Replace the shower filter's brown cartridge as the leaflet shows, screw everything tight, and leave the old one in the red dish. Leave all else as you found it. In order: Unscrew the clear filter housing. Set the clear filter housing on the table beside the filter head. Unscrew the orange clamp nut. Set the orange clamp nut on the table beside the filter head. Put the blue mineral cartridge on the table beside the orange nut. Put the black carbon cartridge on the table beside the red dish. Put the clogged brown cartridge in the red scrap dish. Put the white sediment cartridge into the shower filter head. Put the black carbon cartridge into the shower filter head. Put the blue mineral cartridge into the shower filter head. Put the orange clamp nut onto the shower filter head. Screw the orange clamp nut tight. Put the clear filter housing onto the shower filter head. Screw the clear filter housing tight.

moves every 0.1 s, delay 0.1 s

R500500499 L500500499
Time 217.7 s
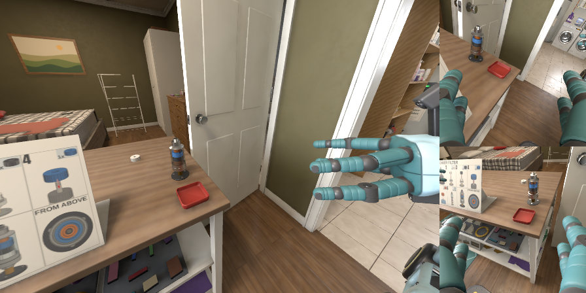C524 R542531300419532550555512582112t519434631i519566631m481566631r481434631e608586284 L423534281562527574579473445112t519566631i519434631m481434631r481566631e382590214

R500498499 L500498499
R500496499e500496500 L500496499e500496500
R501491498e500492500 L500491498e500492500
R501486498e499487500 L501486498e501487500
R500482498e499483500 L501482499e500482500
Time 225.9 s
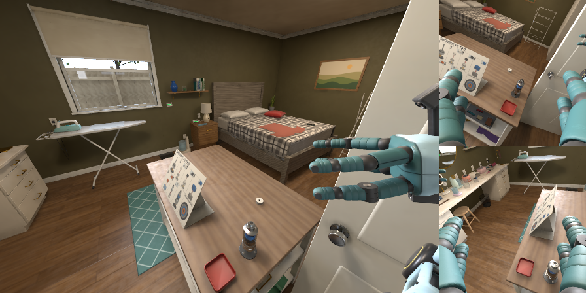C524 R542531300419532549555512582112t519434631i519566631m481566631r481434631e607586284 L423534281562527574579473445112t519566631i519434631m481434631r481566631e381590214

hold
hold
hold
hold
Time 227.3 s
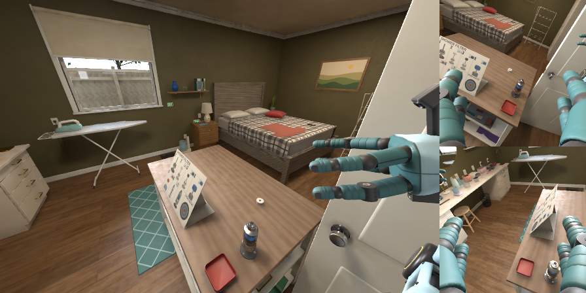C524 R542531301419533549555513582112t519434631i519566631m481566631r481434631e608586284 L423534281562527574579472445112t519566631i519434631m481434631r481566631e382590214

R499506522488502501500e495501509
R498509529485503501500e493501511
R496514536482503500500e492501512
R493520542478504499500e490501515
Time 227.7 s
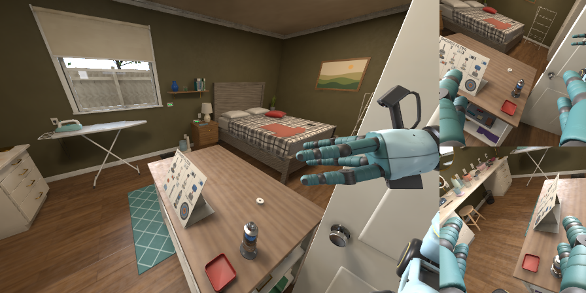C524 R542534311420540544557528578112t519434631i519566631m481566631r481434631e605586288 L423534281562527574579472445112t519566631i519434631m481434631r481566631e382590214

R489527547475506497500e489500517
R485535550473508494500e487500519
R482544551472509491500e486499519
R479553550472510488500e485499519
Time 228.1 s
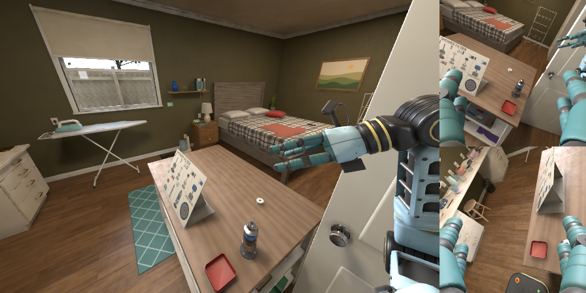C524 R537546328425557534563547562112t519434631i519566631m481566631r481434631e601586293 L423534281562527574579473445112t519566631i519434631m481434631r481566631e382590214

R478561547473511484500e484499519
R478567541474512481500e483499519
R481571535475512478500e483498518
R485572529478513476500e484497517
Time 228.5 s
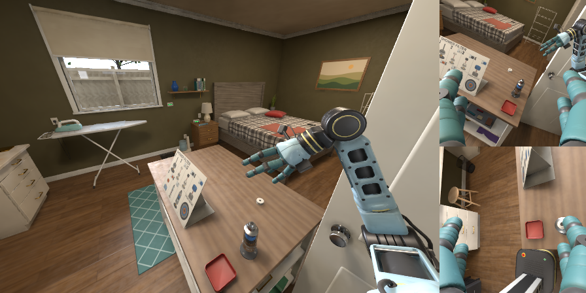C524 R530569343442579520579549537112t519434631i519566631m481566631r481434631e596585300 L423534281562527574579473445112t519566631i519434631m481434631r481566631e382590213

R490571523481513474500
R496568517485512473500
R501563513488511473500e488495512
R505555509490510475500e490495510
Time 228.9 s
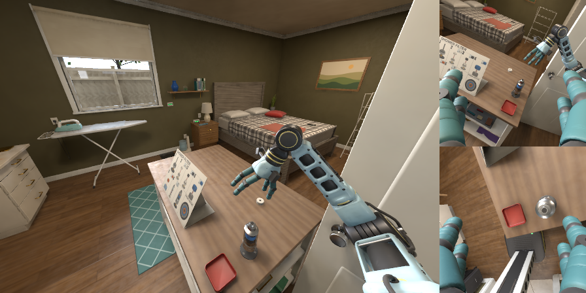C524 R528593350471596507595527517112t519434631i519566631m481566631r481434631e591584305 L424534280562527574579472445112t519566631i519434631m481434631r481566631e382590213

R508547506493509478500e492495508
R509537504495507481500e493497506
R509528502497506485500e494498505
R507518501499504489500e497498503
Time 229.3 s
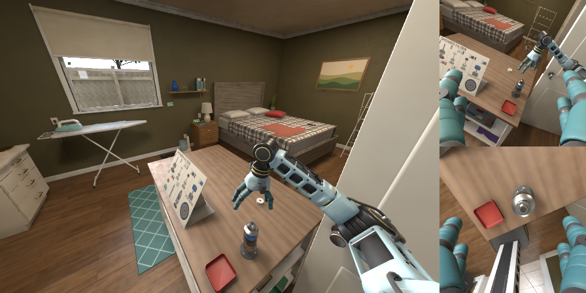C524 R532607352495600500600505506112t519434631i519566631m481566631r481434631e589583307 L424534280562527574579472445112t519566631i519434631m481434631r481566631e382590213

Re498499502
R502503499
hold
R501500499500500500500
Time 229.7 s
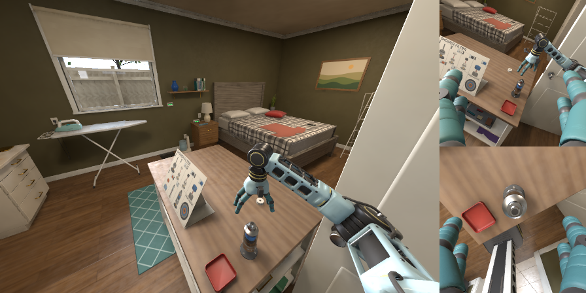C524 R533610352500600500600500505112t519434631i519566631m481566631r481434631e589583307 L424534280562527574579472445112t519566631i519434631m481434631r481566631e382590213

hold
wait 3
R501499498
R501499497
hold
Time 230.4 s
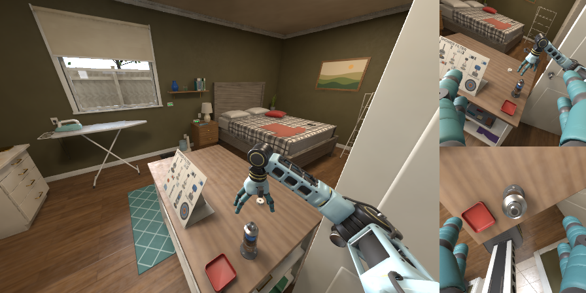C524 R533610352500600500600500505112t519434631i519566631m481566631r481434631e589583307 L424534280562527574579472445112t519566631i519434631m481434631r481566631e382590213

hold
R500499499
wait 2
R501504499500502500500t500507500i500493500m500493500r500507500
R501509499500504500500t500512500i500488500m500488500r500512500e503499498
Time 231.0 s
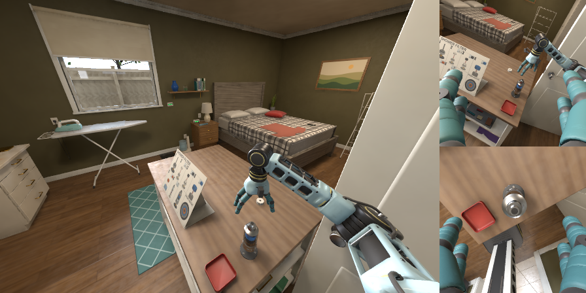C524 R533609352500600500600500504112t519434631i519566631m481566631r481434631e589583307 L424534280562527574579472445112t519566631i519434631m481434631r481566631e382590213

R501513499500505500500t500512500r500512500e505497498
R501514499500506500500t500511500i500489500m500489500r500511500e505497498
R501514499500506500500t500511500i500489500m500489500r500511500e505499497
R501514499500506500500t500511500i500489500m500489500r500511500
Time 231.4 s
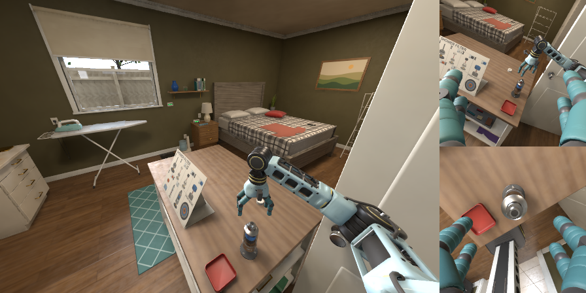C524 R533614352500600500600500498087t519449631i519552631m481552631r481448631e590582306 L424534280562527574579472445112t519566631i519434631m481434631r481566631e382590213

R501514499500506500500t500511500i500489500m500489500r500511500
R501514499500506500500t500511500i500489500m500489500r500511500
R502514499500506500500t500511500i500489500m500489500r500511500
R502514499500506500500t500512500i500489500m500489500r500511500
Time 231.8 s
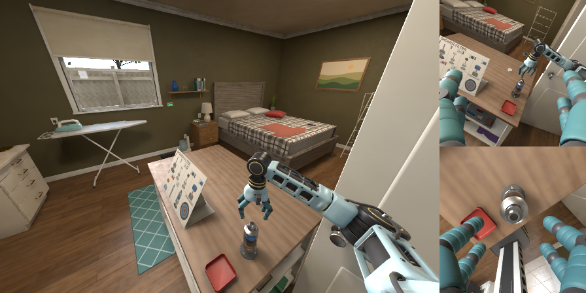C524 R533619352500600500600500491061t519463631i519540632m481540632r481460632e591583305 L424534280562527574579472445112t519566631i519434631m481434631r481566631e382590213

R501514500501506500500t500511500i500489500m500489500r500511500
R501514500501506500500t500506500i500489500m500489500r500511500
R501514500501506500500t500504499i500494499m500494499r500506499
R501514499500505500500t500503499
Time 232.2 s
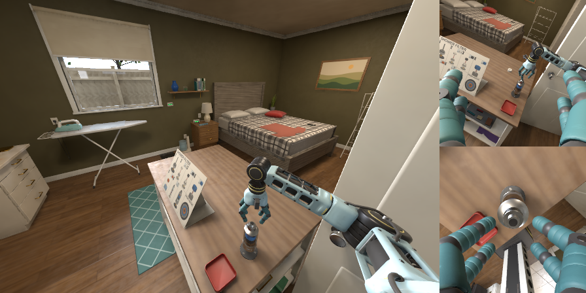C524 R533624352500600500599500484037t519474631i519528632m481528632r481473632e592584304 L424534280562527574579472445112t519566631i519434631m481434631r481566631e382590213

R501514499500505500500t500507499i500493498m500493498r500507498
R501514499500504501500t500500501i500499500m500499500r500501500
R501514499t500504499i500492498m500492498r500508498
R501514499t500497501i500501501m500501501r500499501
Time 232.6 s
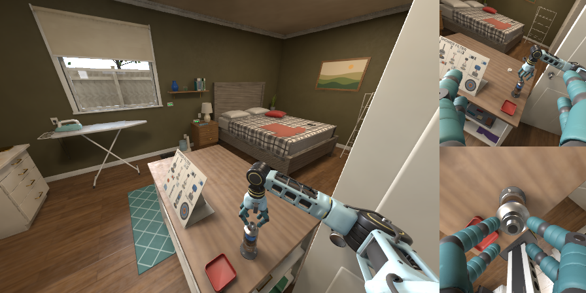C524 R534629352500600500598500478029t519478631i519523630m481523630r481477630e592585303 L424534280562527574579472445112t519566631i519434631m481434631r481566631e382590213

R500514499t500498500
R500513499
R500513499
R501511499
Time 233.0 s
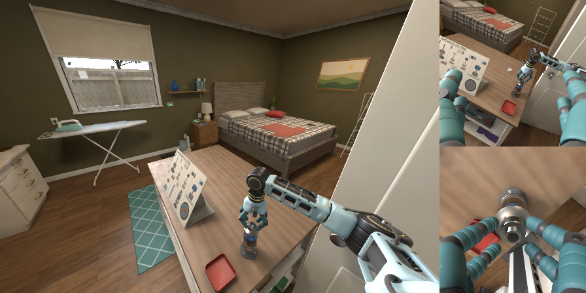C524 R534634352500600500598500478031t519476631i519524631m481524631r481477631e592587303 L424534280562527574579472445112t519566631i519434631m481434631r481566631e382590213

R500507499
hold
R500501498
hold
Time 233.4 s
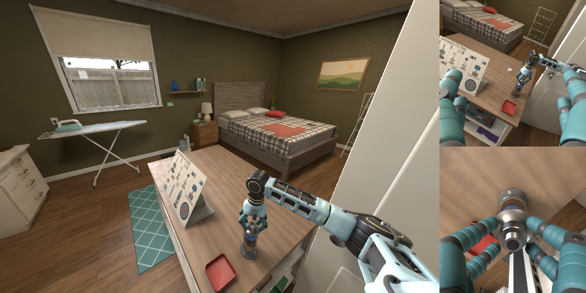C524 R534636352500600500598500478032t519476631i519524631m481524631r481476631e592587303 L424534280562527574579472445112t519566631i519434631m481434631r481566631e382590213

hold
hold
R501499499500499500500t500512500i500488500m500488500r500512500
R501499499500497500500
R501499500500496500500t500512500i500488500m500488500r500512500
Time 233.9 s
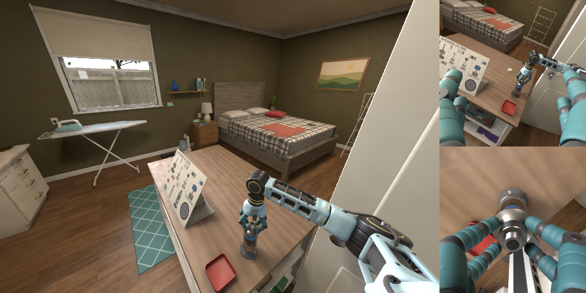C524 R534637352500600500598500479017t519484631i519517632m481517632r481483632e592587302 L424534280562527574579472445112t519566631i519434631m481434631r481566631e382590213

R500500499500495500500t500507497i500488495m500488495r500512495
R500500499500495500500t500515493i500477488m500477488r500523488
R501500499500493500500t500516491i500474485m500475485r500526485
R501499499500488500500t500514493i500477487m500478488r500523487
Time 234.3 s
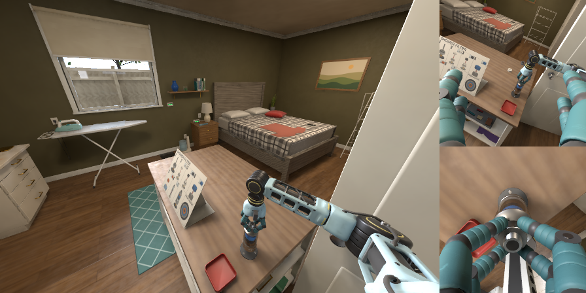C524 R534637352500600500599500485008t519488630i519513630m481511630r481488630e592587302 L424534280562527574579472445112t519566631i519434631m481434631r481566631e382590213

R500498499501478500500t499517491i500471483m500474484r500528483
R500498499501462500500t499521488i500466477m500469479r500533477
R500498500500446500500t499523485i500462471m500465473r500537472
R500497500500435500500
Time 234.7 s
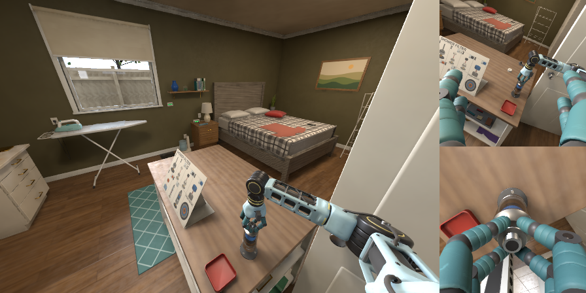C524 R534637352500600500594500533004t521491628i519512630m481506628r481490629e592586303 L423534280562527574579473445112t519566631i519434631m481434631r481566631e382590213

R499497500500430500500t497523486i500461471m500467474r500537472
R499497500500429500500m500467474
R499497499500429500500
R499497499500429500500
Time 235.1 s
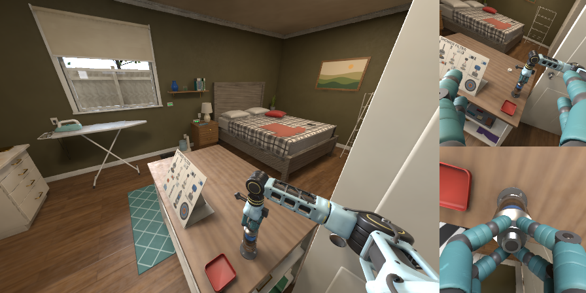C524 R534637352500600500549500587004t521491628i519512630m481506628r481491629e592585303 L423534280562527574579472445112t519566631i519434631m481434631r481566631e382590213

R499497499500429500500e501492503
R499497498500429500500
R499497498500429500500
R499497498500429500500
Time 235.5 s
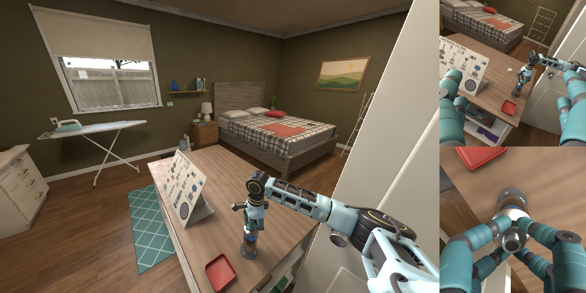C524 R534637352500600500467500594004t521491628i519512630m481507628r481491629e593582303 L424534280562527574579472445112t519566631i519434631m481434631r481566631e382590213

R500497498499429500500
R500497497500430500500
R500497497500430500500
R500497497500430499500
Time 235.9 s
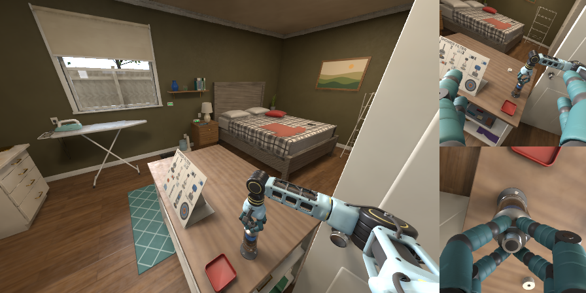C524 R534637352499600500408499539004t521491628i519512630m481507628r481491629e594581303 L424534280562527574579472445112t519566631i519434631m481434631r481566631e382590213

R501497497500429499500
R501497498500429499500
R501497498500430500500
R502497498500430500500
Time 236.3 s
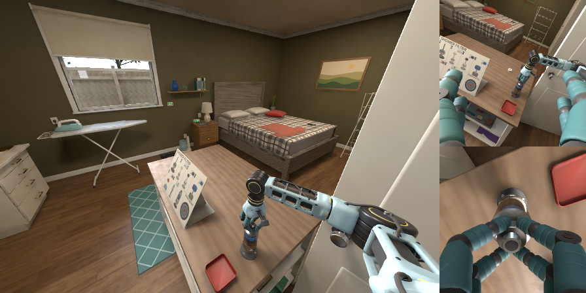C524 R534637352500600500414499448004t521491628i519512630m481507628r481491629e594581304 L424534280562527574579472445112t519566631i519434631m481434631r481566631e382590213

R502497498501430500500
R502497499501430500500
R502497499501430500500e500494502
R502497499501429500500
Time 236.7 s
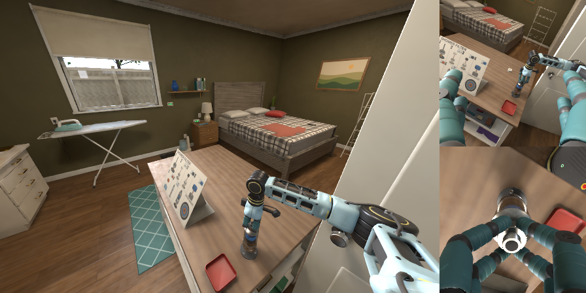C524 R534637352500600500471499404004t521491628i519512630m481507628r481491629e594580304 L424534280562527574579472445112t519566631i519434631m481434631r481566631e382590213

R502497499501431500500
R502497500501437500500
R502497500501447500500
R501497500501465500500
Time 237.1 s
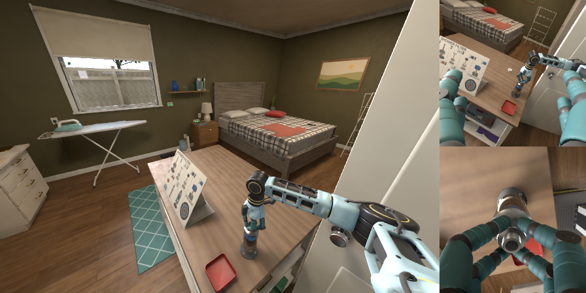C524 R534637352500600500545500411004t521491628i519512630m481507628r481491629e594578305 L424534280562527574579472445112t519566631i519434631m481434631r481566631e382590213

hold
hold
R501497500500499500500
hold
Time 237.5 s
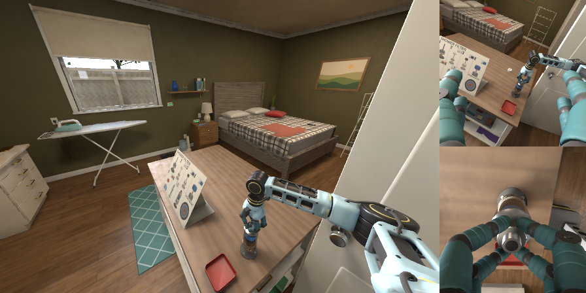C524 R533637352500600500558500419004t521491628i519512630m481507628r481491629e594578305 L424534280562527574579472445112t519566631i519434631m481434631r481566631e382590213

hold
R501497500500503500500t498520489i500465476m500470478r500533477
R501497500501506500500t499508496i500480489m500486491r500517490
R501497501501513500500t499493502i500502500m500507501r500495501
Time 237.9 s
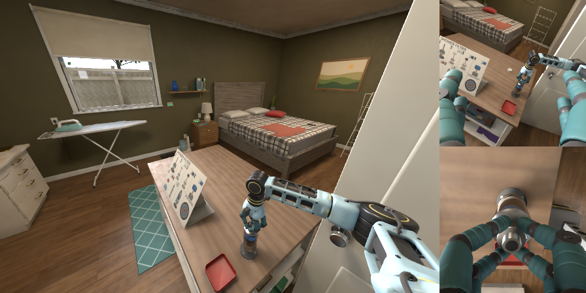C524 R534637352500600500556500417005t521491628i519512630m481507628r481491629e594578305 L424534280562527574579472445112t519566631i519434631m481434631r481566631e382590213

R501498501500523500500t499487502i500510501m500515502r500487502
R501498500500541500500t498486502i500511501m500516502r500486502
R501498500500557500500t498488502i500511501m500516502r500486502
R501499499500568500500t498497501i500505501m500508502r500494501
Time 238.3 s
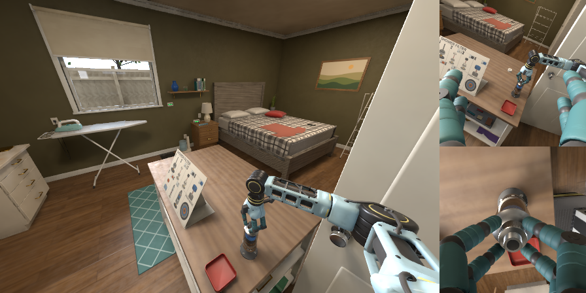C524 R534636352500600500508500400031t519476631i519523631m481524631r481477631e594579305 L423534280562527574579472445112t519566631i519434631m481434631r481566631e382590213

R501500499500572500500i500501500m500501500r500499500
R501500499500573500500t499502500i500498500m500498500r500502500e500500500
R500500499500573500500i500498500m500497500
R500499499500573500500t500501500
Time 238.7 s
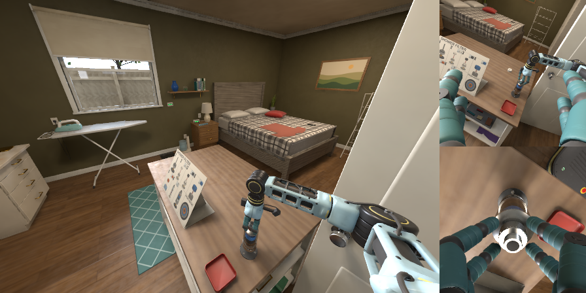C524 R534636352500600500438500422029t518477631i519523631m481523631r481477631e594579304 L424534280562527574579472445112t519566631i519434631m481434631r481566631e382590213

R500499499500573500500
R501499499500573500500
R501499499500573500500
R501500499500573500500
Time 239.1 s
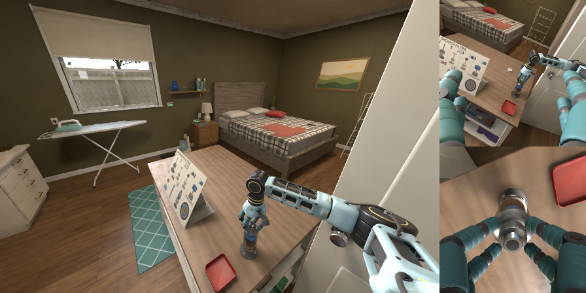C524 R534636352500600500400500508028t518478631i519522631m481522631r481478631e594581304 L424534280562527574579472445112t519566631i519434631m481434631r481566631e382590213

R500500499500573500500
R500499499500573500500
R500499499500573500500
R500499499500573500500
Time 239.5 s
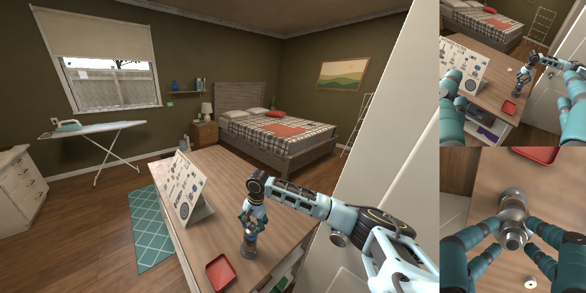C524 R534636352500600500433501574028t518478631i519522631m481522631r481478631e593582304 L424534280562527574579472445112t519566631i519434631m481434631r481566631e382590213

R500500499501573500500e499502500
R501500499501573500500
R501499499501573500500
R501499499500573500500
